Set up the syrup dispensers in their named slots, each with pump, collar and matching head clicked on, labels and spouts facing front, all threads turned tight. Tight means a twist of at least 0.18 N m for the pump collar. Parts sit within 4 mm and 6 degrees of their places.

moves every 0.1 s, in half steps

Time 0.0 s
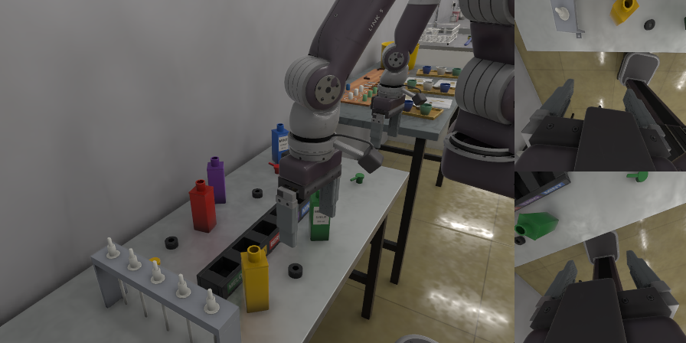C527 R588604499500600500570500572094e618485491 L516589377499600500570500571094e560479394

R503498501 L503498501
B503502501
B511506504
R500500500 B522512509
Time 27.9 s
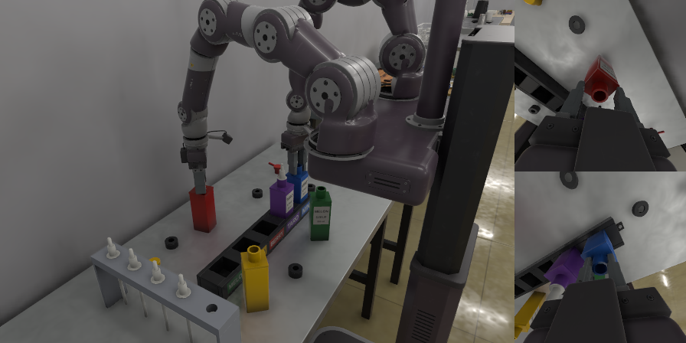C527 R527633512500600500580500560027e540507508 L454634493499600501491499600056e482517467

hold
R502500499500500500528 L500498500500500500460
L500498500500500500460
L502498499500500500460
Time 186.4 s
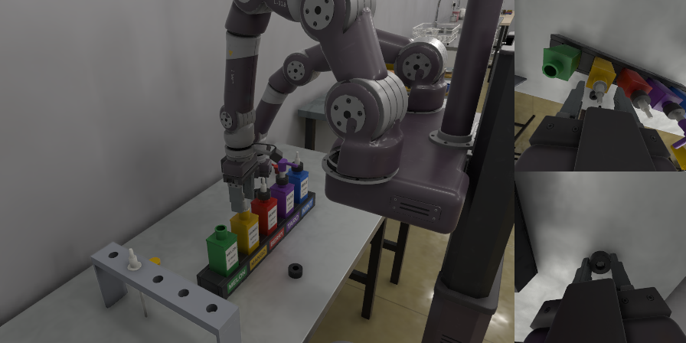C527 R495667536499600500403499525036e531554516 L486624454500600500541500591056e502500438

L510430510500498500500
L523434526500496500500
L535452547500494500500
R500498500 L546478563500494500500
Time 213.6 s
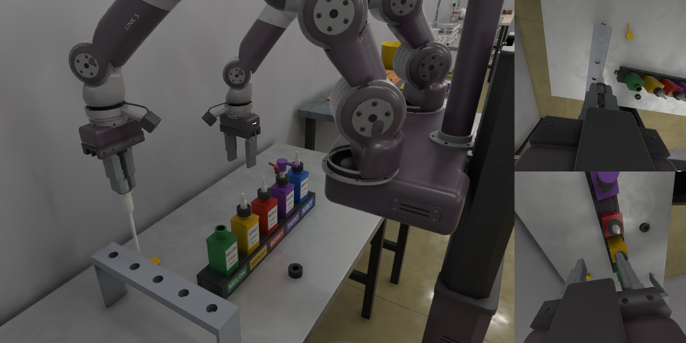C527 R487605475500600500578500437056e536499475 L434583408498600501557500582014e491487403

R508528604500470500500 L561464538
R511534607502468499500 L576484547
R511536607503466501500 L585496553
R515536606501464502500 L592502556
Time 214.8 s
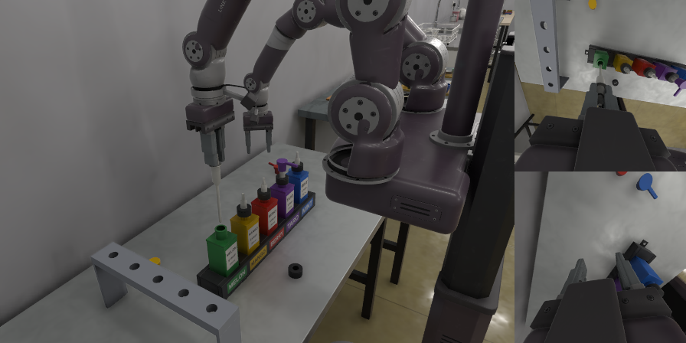C527 R499628541500600499600500509056e537517515 L473585434499600501557500582014e516476412

R541536598502468499500
R543536597503468501500
R546538595501470502500
R546542592501472502500
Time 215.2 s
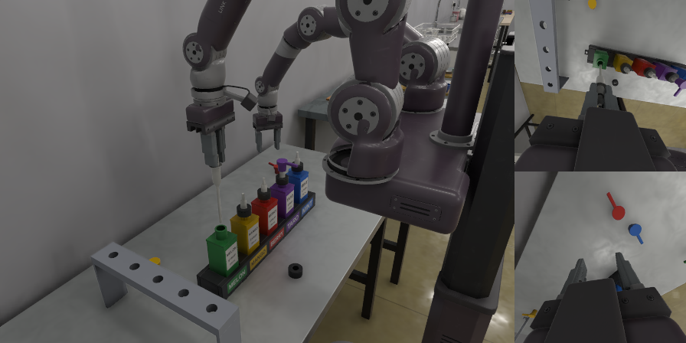C527 R508636562500600499595501531056e542527527 L473585434499600501557500582014e516476412

R544550589503474501500
R539556578503478501500
R533562562503480501500
R523562540503486501500
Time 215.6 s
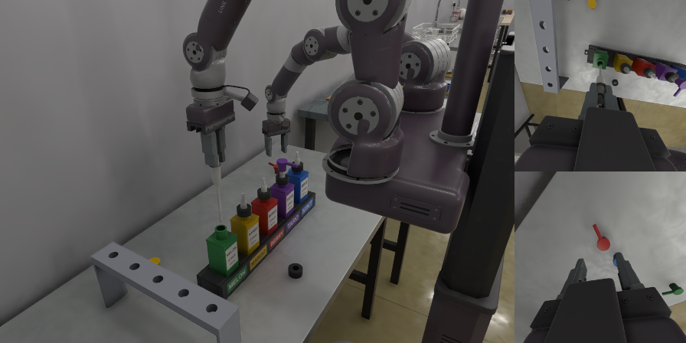C527 R515646576500600499589501545056e547542537 L473585434499600501557500582014e516476412

R512556521503490501500
R506542508
R503526501
R501512497
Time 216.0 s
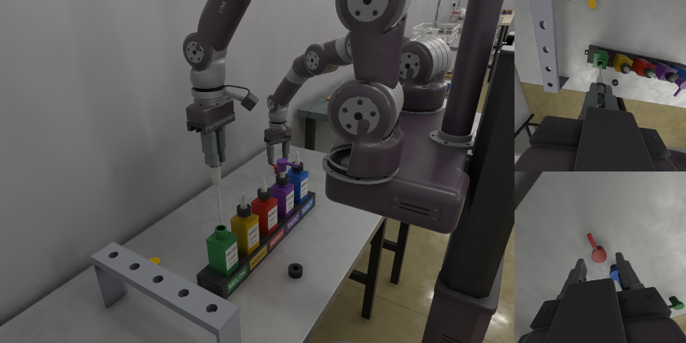C527 R516656579500600500587500549056e549552538 L473585434499600501557500582014e516476412

hold
hold
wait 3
R498496497 L501500497
L499500496
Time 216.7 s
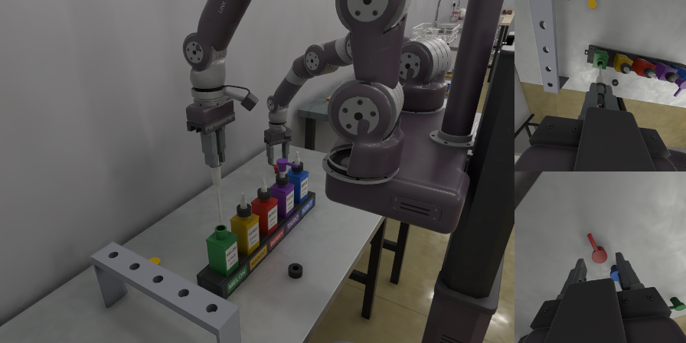C527 R516656579500600500587500549056e548553538 L473585434499600501557500582014e516476412

hold
hold
L502498499
L502500499
L502506499
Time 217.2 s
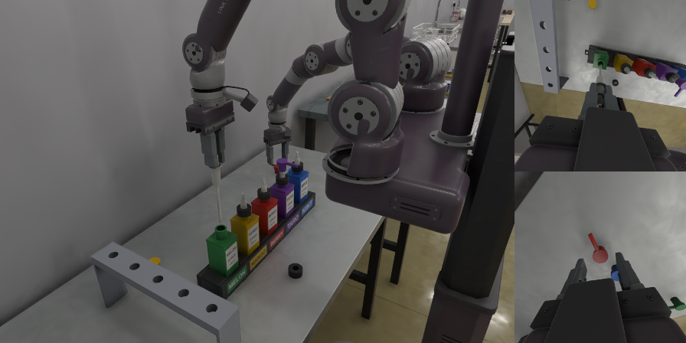C527 R516656579500600500587500549056e548553538 L473586434499600501557500582014e516476412

L502514496
L502528496
L502542496
L501560497
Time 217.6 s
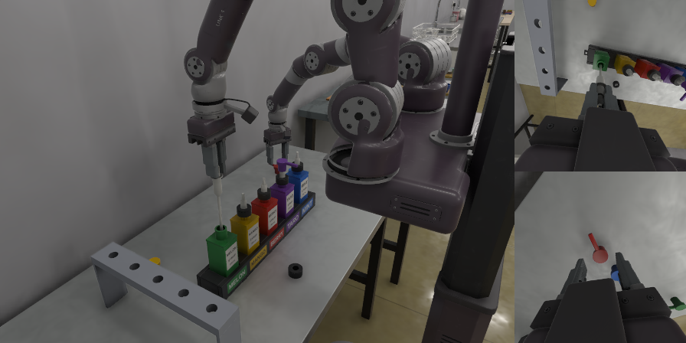C527 R516656579500600500587500549056e548553538 L473593434500600501557500582014e512479414

L499574498
L502580499
L502578499
L502566499
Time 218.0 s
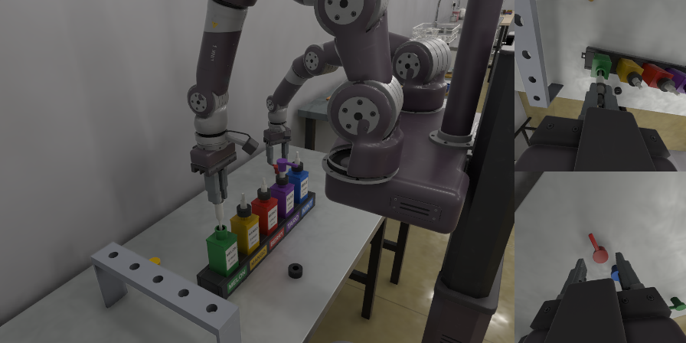C527 R516656579500600500587500549056e548553538 L473608434500600500556500583014e502488419

L503556498
L502546499
R502500496 L501538497
R501514497 L501534497
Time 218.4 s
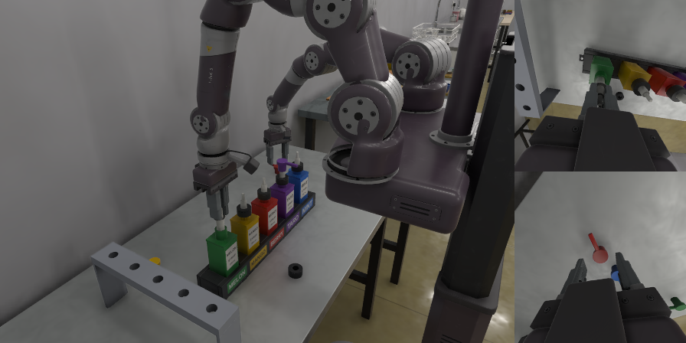C527 R516657579499600500587500549056e548553538 L473620434499600501556500583014e495496422

R502528499 L502532499
R502536499 L502526499
R502538499 L502520499
R502530496 L502514499
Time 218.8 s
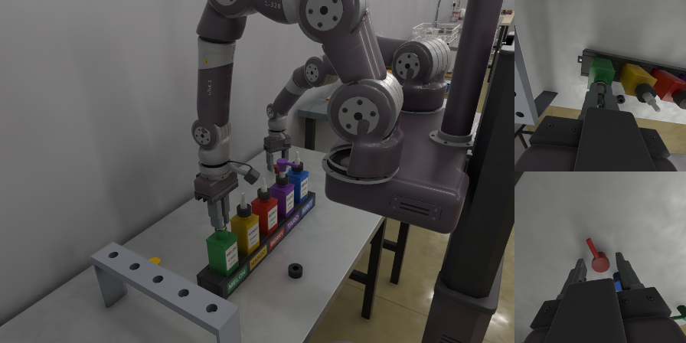C527 R516665579500600500587500549056e549561537 L473626434499600501556500583014e492501424

R502520496 L502508499
R502510499 L501504497
R502504499
hold
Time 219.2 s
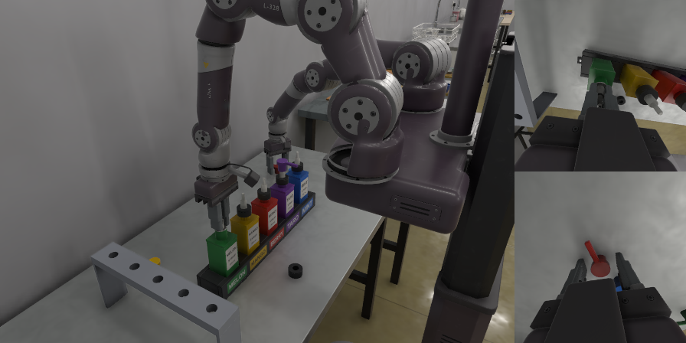C527 R516667579500600500587500549056e549565537 L473627434499600501556500583014e491502424

hold
R501498497500500500460
R501498497500500500460
R502498499500500500460
R502498499500500500470
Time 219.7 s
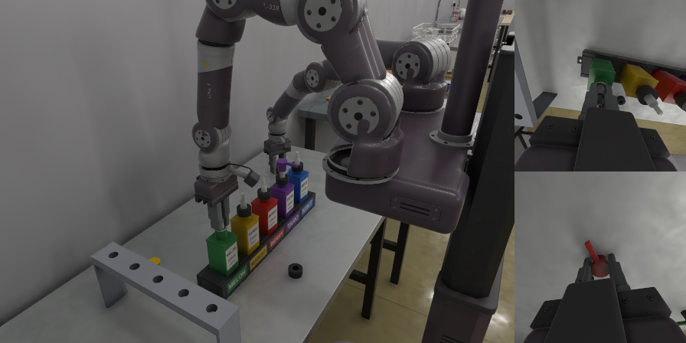C527 R516667579500600500587500549030e549565537 L473627434499600501556500583014e491502424

hold
hold
L502498499500500500540
L502498499500500500540
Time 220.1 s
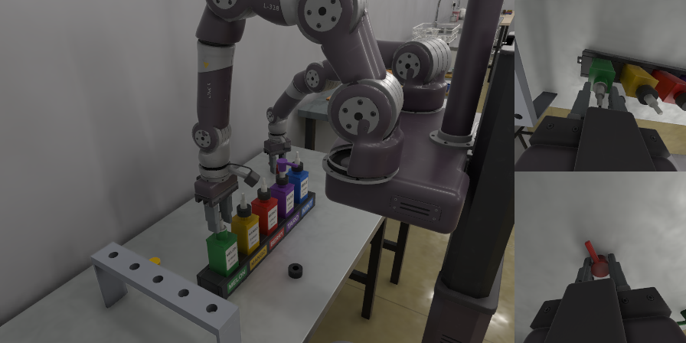C527 R516667579500600500587500549030e549565537 L473627434499600501556500583050e491502424

L502500499500500500521
hold
R502486496500496500500 L502488499
R502466496500492500500 L501466497
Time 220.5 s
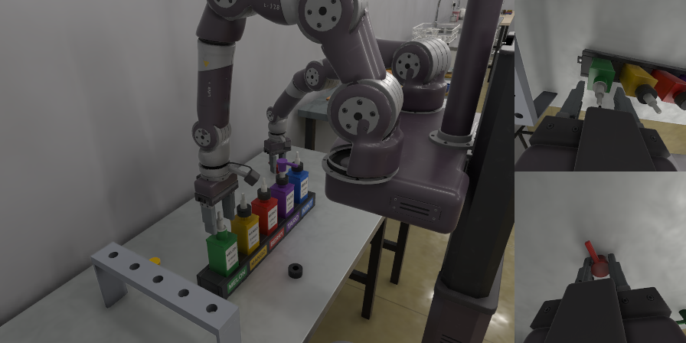C527 R516666579500600500587500550030e549564537 L473625434499600500557500583056e492501424

R501440494500482500500 L496456498500498500500
R501418487500468500500 L487462502500496500500
R497406475500454500500 L464482508500490500500
R496406462499444498500 L437508514500482500500
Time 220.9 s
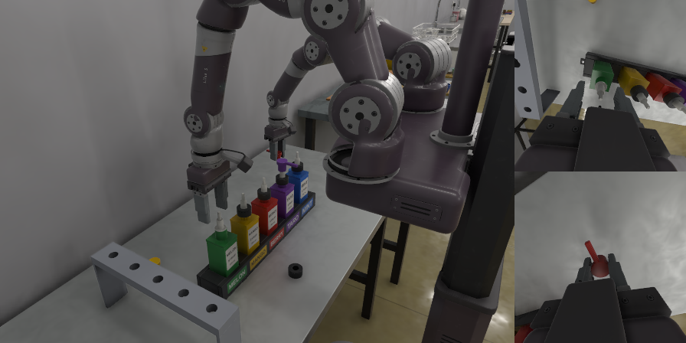C527 R515649575499600501571500571030e548546537 L468619435499600500552500585056e494497423

R492412450499438498500 L419532520500474500500
R490420439499434498500 L408544522501468502500
R490430429499430498500 L408550522501464502500
R492438421499428498500 L414552520501462502500
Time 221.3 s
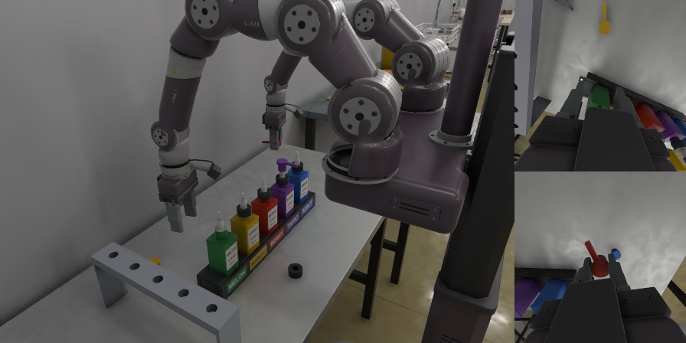C527 R514635564499600501535499594030e546525530 L451628439500600500534500594056e483509425

R491448416497428499500 L417554521501460502500
R489454418497426499500 L418560522501460502500
R489460418499424498500 L422568520499462503500
R489462418499426498500 L429578517501466504500
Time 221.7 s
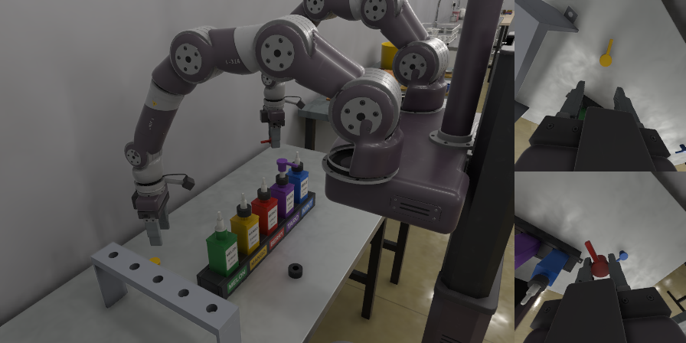C527 R511624545499600501476499597030e545513520 L432642444500600500503500600056e474528427

R488462419497426499500 L446578513501474504500
R489462420497426499500 L468568507502482503500
R492462421499426498500 L486552505502490503500
R492462418500424500500 L497534502
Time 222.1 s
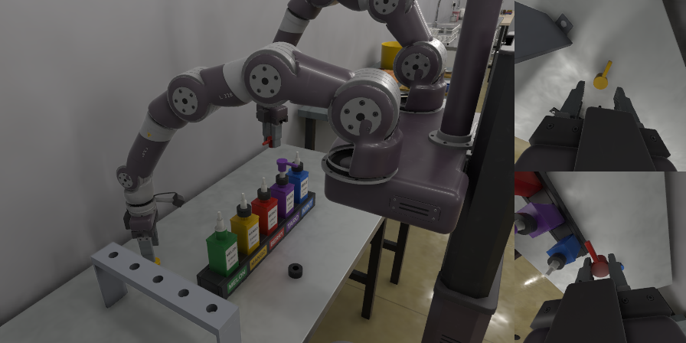C527 R509618530500600501435499576030e544504509 L426655446500600501492499600056e470546428

R490462419498426501500 L501518502499498503500
R489462420497426499500
R488462419497426499500
R488462416498426501500
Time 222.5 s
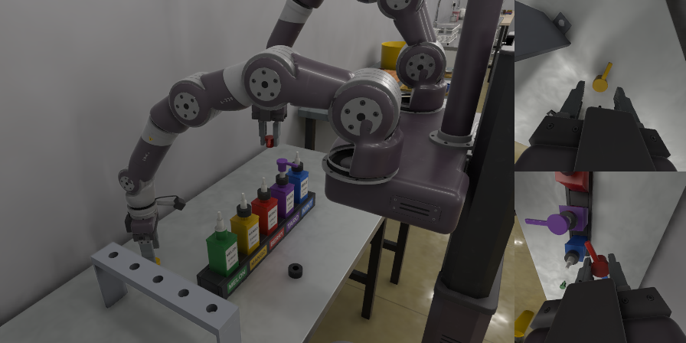C527 R506609511500600500403499525030e545496498 L426658446499600500491499600056e470548428

R489460413500426500500
R488458409500426500500
R487458404498426501500
R486458398497426499500
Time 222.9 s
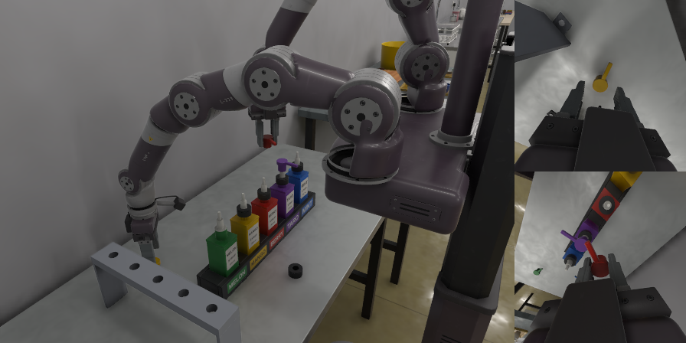C527 R504601492499600501404499472030e547490486 L426658446499600500491499600056e470548428

R486466398497432499500
R489482406499444498500
R489500425498456501500
R492520450498468501500
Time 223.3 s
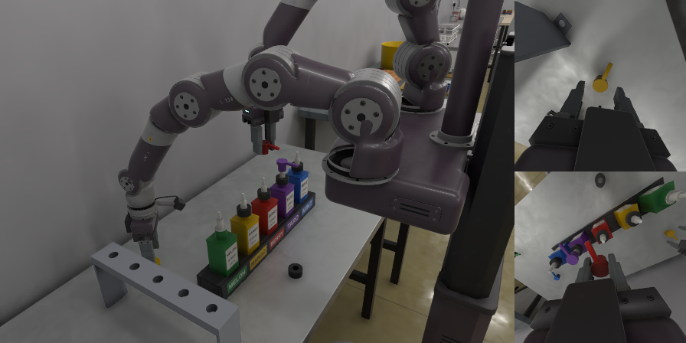C527 R501598474499600500421500439030e548489476 L426658446499600501491499600056e470548428

R497530471498478501500 L503498501
R501528487498488501500
R502520496
R503512501
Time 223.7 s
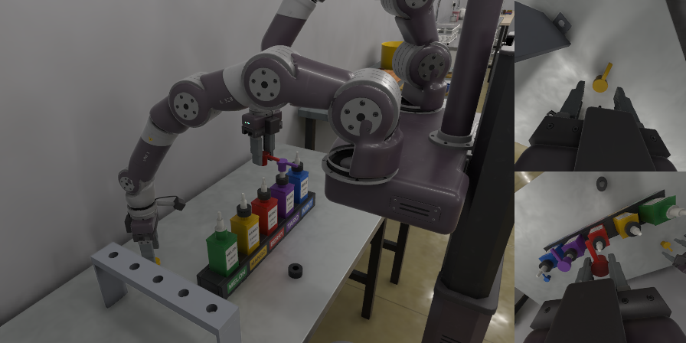C527 R501604472499600500426499433030e544492474 L426658446499600500491499600056e470548428

R503506501
R503502501
hold
R503500501
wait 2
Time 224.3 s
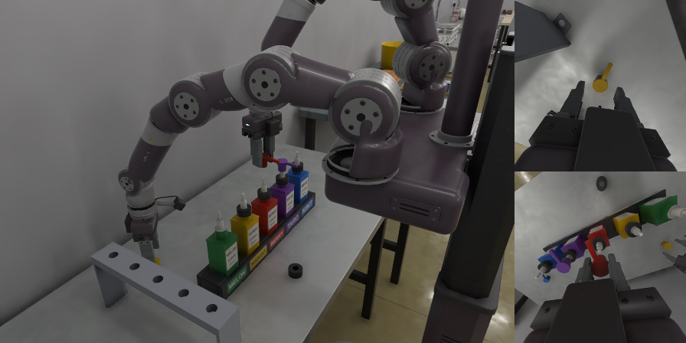C527 R501605472499600500426499433030e544493474 L426658446499600501491499600056e470548428

hold
hold
hold
R504498502 L504496502
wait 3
R504506499
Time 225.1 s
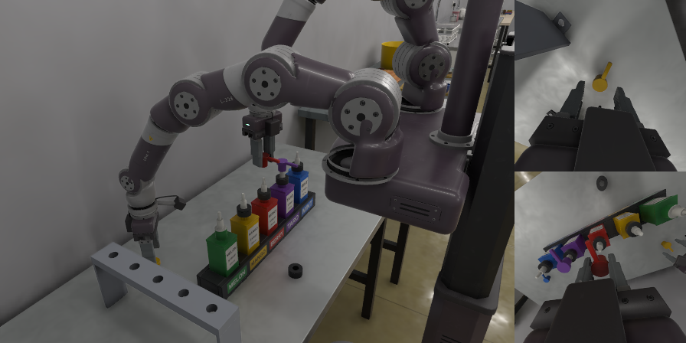C527 R501605472499600500426499433030e544493474 L426657446499600501491499600056e470548428

R504512499
R504520499
R503524501
R503526501
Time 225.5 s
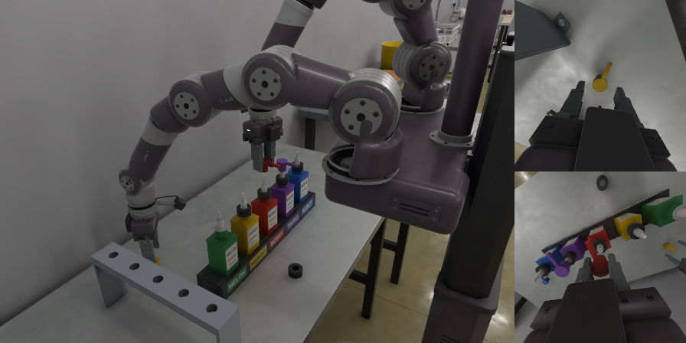C527 R501609472499600500426499433030e542495474 L426657446499600501491499600056e470548428

R506522501
R503516501
R503512501
R503510501
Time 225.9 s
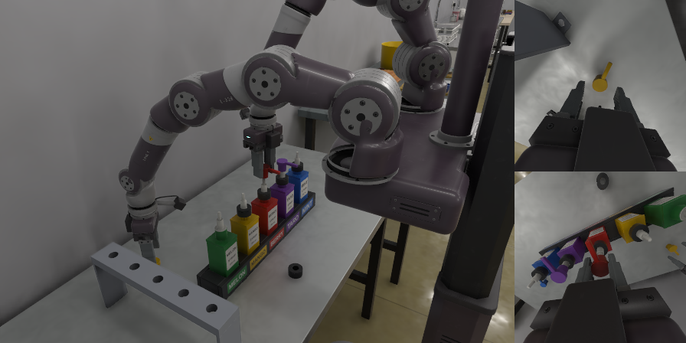C527 R501613472499600500426499433030e540498474 L426657446499600501491499600056e470548428

R503508501
R503506501
R503506501
R503508501
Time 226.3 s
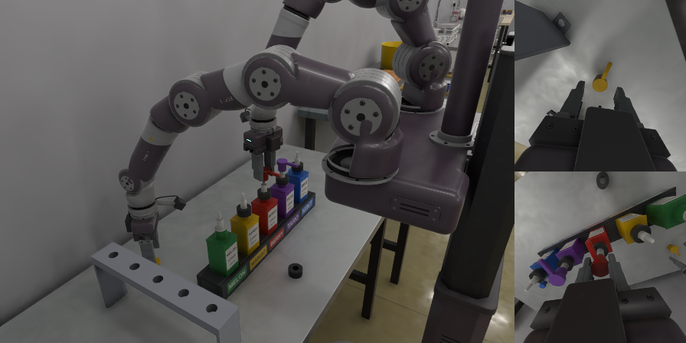C527 R501615472499600500426499433030e539499474 L426657446499600501491499600056e470548428

R503508501
hold
hold
hold
R503508501
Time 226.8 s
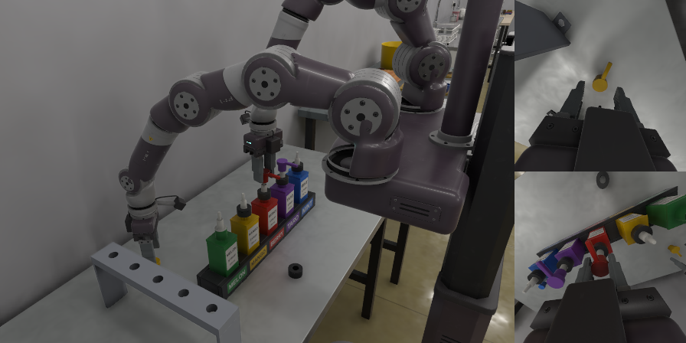C527 R501616472499600500426499433030e538500474 L426657446499600501491499600056e470548428

R503516501
R503518501
R503518501
R506520501
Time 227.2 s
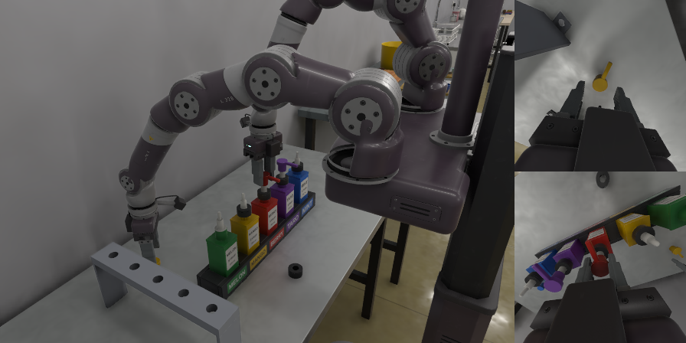C527 R501619472499600500426499433030e537502474 L426657446499600501491499600056e470548428

R504524499
R504526499
L500502500
L500514500
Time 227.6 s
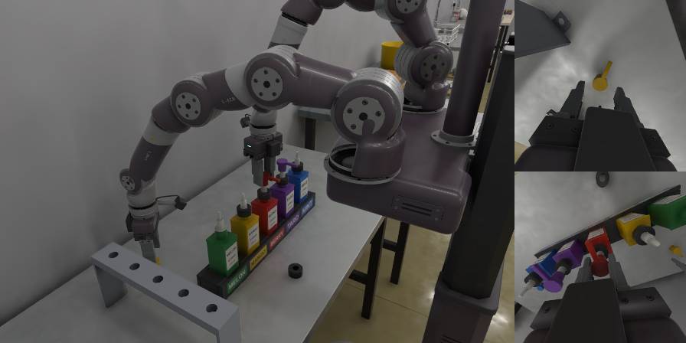C527 R501619472499600500426499433030e537502474 L426657446499600501491499600056e470549428

L500528500
R504516499 L500536500
R506508501 L500538500
R504498499 L501530502
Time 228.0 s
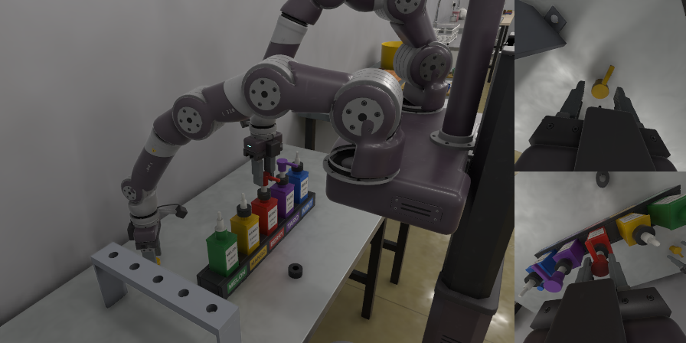C527 R501619472499600500426499433030e537502474 L426665446499600500491500600056e471556428

R504490499 L503520501
R504488499 L504510499
R504490499 L504502499500500500500
R504494499
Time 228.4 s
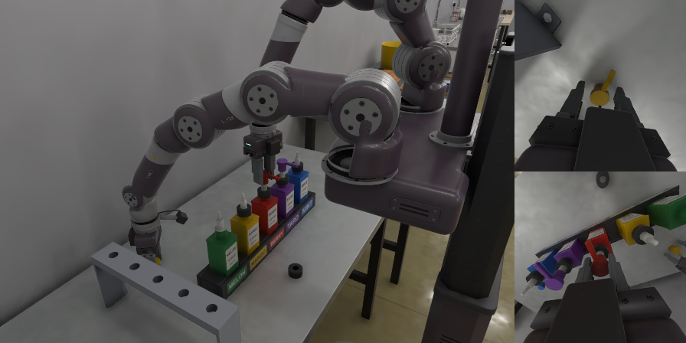C527 R501618472499600500426499433030e538501474 L426668446499600500491500600056e471559428

hold
hold
L500498500500500500460
L503498501500500500460
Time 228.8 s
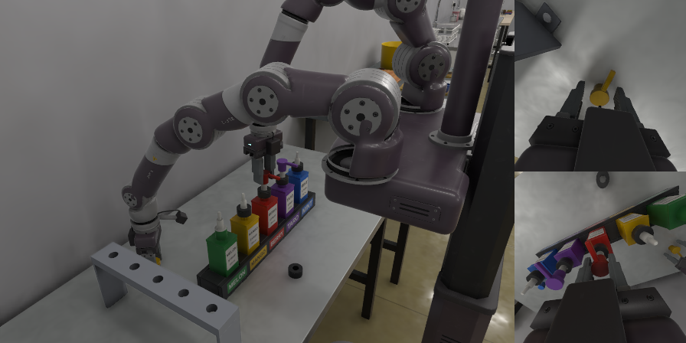C527 R501617472499600500426499433030e538501474 L426668446500600500491500600056e471560428

L503498501501500502460
L503498501501500502470
L503498501500500500500
hold
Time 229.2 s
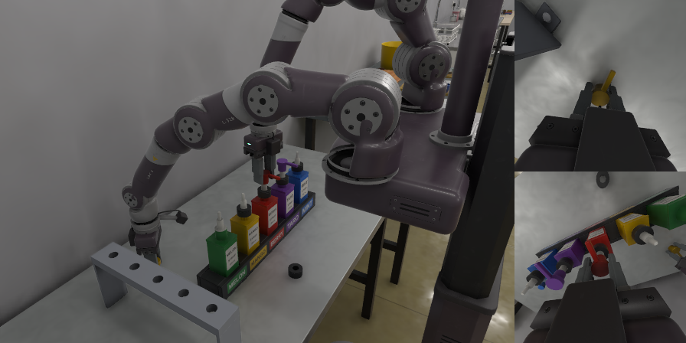C527 R501617472499600500426499433030e538501474 L426668446499600501491499600030e471560428

hold
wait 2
R503504501 L503478501
R503510501 L503454501
R504508499 L503428501
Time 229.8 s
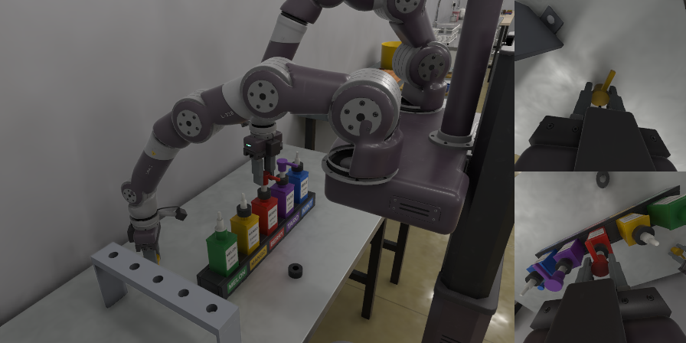C527 R501619472499600500426499433030e537502474 L426664446499600501491499600030e471555428

R504502499500500500526 L504410499
R504502499 L503398498
R504498499 L503394498
R503476501 L503394501
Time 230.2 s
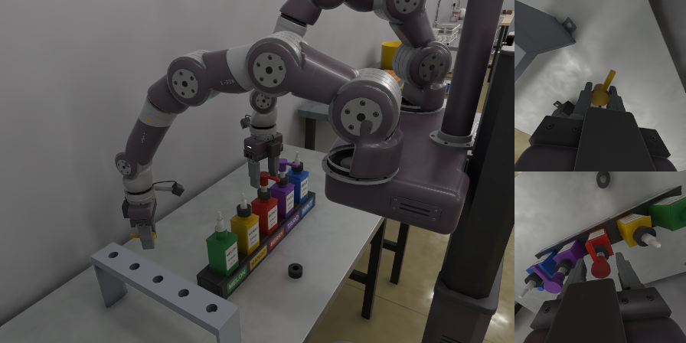C527 R501619472499600500426499433056e537502474 L426644446498600501491499600030e471535428

R503454501 L503400501
R504442502 L504416499
R503440501 L504436499
R503454501 L503458501
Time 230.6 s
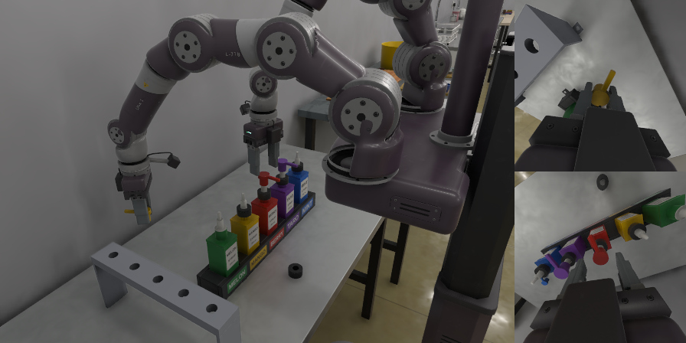C527 R501608472499600500426499433056e542495474 L426627446499600501491499600030e474521426

R503472501 L503476501
hold
R501496502 L503496501
hold
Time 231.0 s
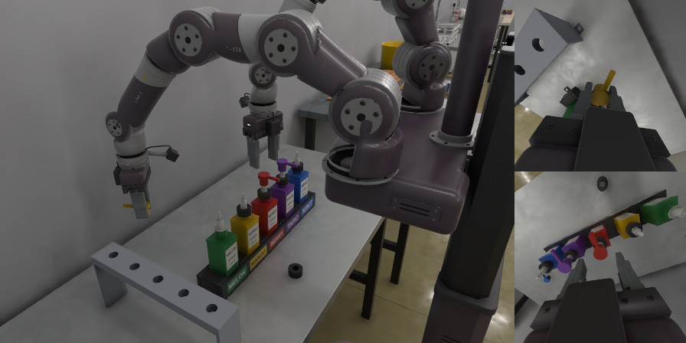C527 R501605472499600500426499433056e544493474 L426624446499600501491499600030e475520426

hold
B499501500
B493507500
B483516500
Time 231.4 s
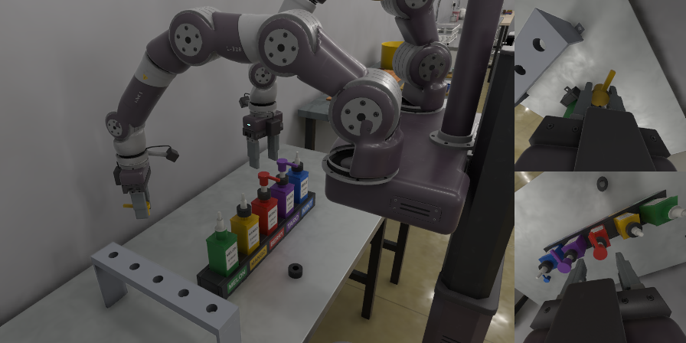C527 R501605472499600500426499433056e544493473 L426624446499600501491499600030e475519425

R504496492502500499500 B475523500
B475523500
B483515500
R499502506
